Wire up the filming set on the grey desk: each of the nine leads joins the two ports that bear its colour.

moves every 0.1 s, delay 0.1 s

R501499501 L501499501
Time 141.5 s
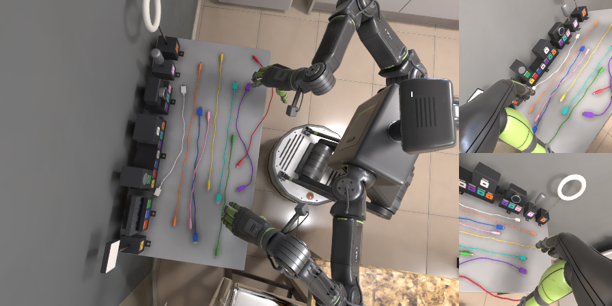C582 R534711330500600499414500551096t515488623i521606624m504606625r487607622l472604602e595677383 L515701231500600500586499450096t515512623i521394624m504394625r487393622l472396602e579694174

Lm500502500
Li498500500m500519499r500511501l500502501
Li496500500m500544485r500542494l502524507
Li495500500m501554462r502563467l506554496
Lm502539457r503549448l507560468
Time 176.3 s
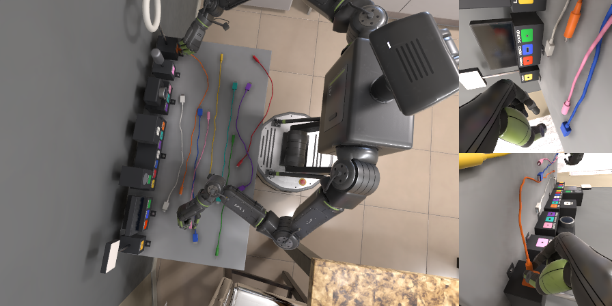C582 R451768400425567503493497400000t522538624i516558626m507545563r490543556l478542551e552698425 L462762217498559419600505501008t515470624i515437625m506456574r490460566l479461559e551735213

R499498504500493502500i503481493
R500498504501491503500
R500498504501491503500t499517493
R500498504501491503500
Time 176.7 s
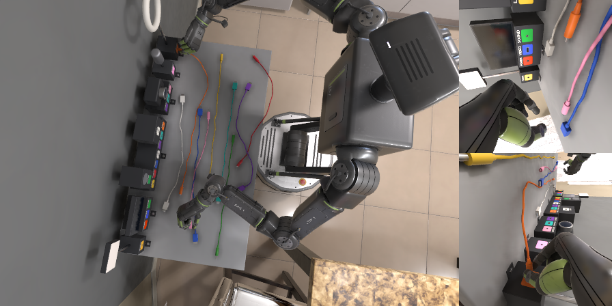C582 R452768401423564495504497400000t522539623i516558626m507545563r490543556l478542551e550700423 L462762217498559419600505501008t515470624i515437625m506456574r490460566l479461559e551735213

R500498503500492503500
R500498502500495502500
hold
hold
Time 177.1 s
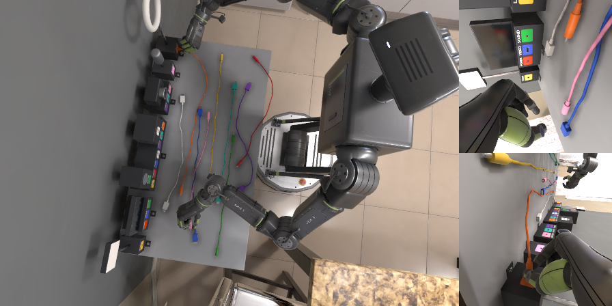C582 R452768401423562488514498401000t522539623i516558626m507545563r490543556l478542551e548701421 L462762217498559419600505501008t515470624i515437625m506456574r490460566l479461559e551735213

R501498501500502500500t500517493
R503499500500504500500t500518493i504480492
R505499499500505501500t499515494i503483493
R506499498500505500500t498509497i501489496
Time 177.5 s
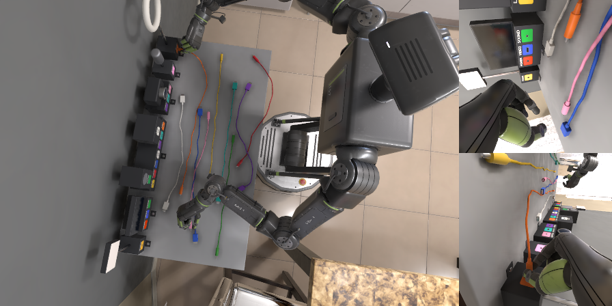C582 R452767401422562491510498401000t523539624i517558626m507545563r490543556l478542551e550701423 L462762217498559419600505501008t515470624i515437625m506456574r490460566l479461559e551735213

R506500499t500512496i501487496
Rt499510497i502489497
Rt498508497i502491497
Ri501491497
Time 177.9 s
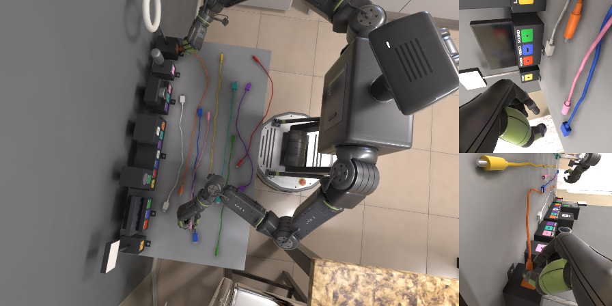C582 R453768401422562493507498400000t523538624i516558626m507545563r490543556l478542551e552700425 L462762217498559419600505501008t515470624i515437625m506456574r490460566l479461559e551735213

Rt498509497i501490497 L500499500
R501498500500497500500t498510497
R501497501500494500500
R501497501500493500500
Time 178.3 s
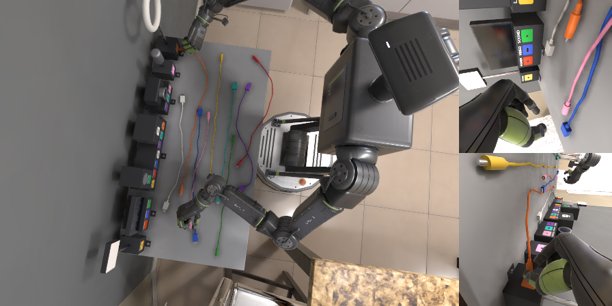C582 R453768401422562491510498401000t522538624i516558626m507545563r490543556l478542551e551700423 L462762217498559419600505501008t515470624i515437625m506456574r490460566l479461559e551735213

R502497501500492500500
R502498501500492499500
R501498502500493499500
R499498501500496500500
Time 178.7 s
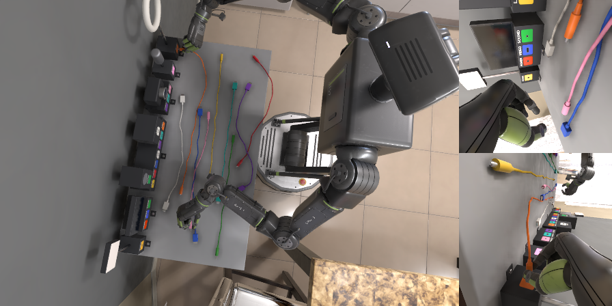C582 R453767401424563482521497402000t522538624i516559626m507545563r490543556l478542551e546702419 L462762217498559419600505501008t515470624i515437625m506456574r490460566l479461559e551735213

R498498500
hold
hold
hold
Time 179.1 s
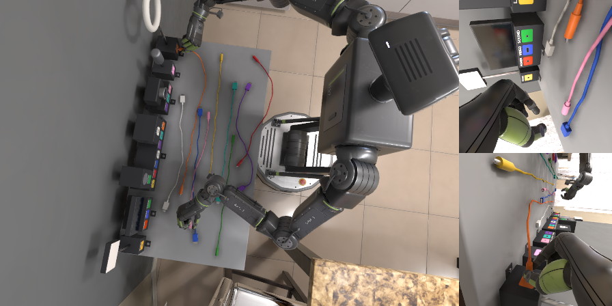C582 R453767401425563480523497403000t522539624i516559626m507545563r490543556l478542551e545702417 L462762217498559419600505501008t515470624i515437625m506456574r490460566l479461559e551735213

hold
R500499500500500499500t499510496i502488496
R499499501500500498500t499511496
R497499502
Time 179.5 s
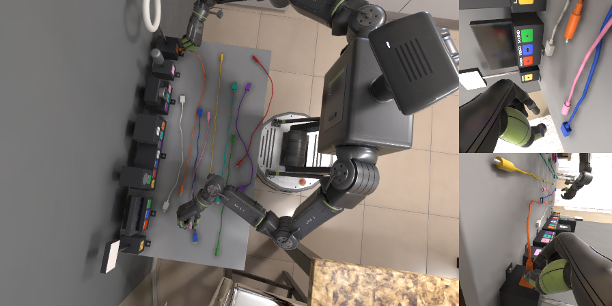C582 R452767401425564480523497403000t522539624i516559626m507545563r490543556l478542551e544703415 L462762217498559419600505501008t515470624i515437625m506456574r490460566l479461559e551735213

R495498502501500500500t500513495i502485495
R495498501t501515494i503482493
R495498501501501501500t500517493i504480492
R495499502t499518492i504477490
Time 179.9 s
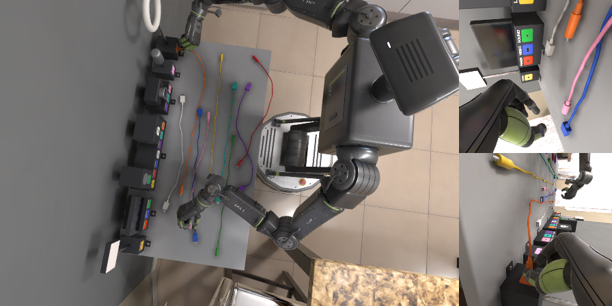C582 R451767402426564480524497403000t525541623i516559626m507545563r490543556l478542551e541704411 L462762217498559419600505501008t515470624i515437625m506456574r490460566l479461559e551735213

R495499503t498519491i505474489
R495499503t497520491i502471487
R495498502501501501500t497519492e490506479
Rt497516493
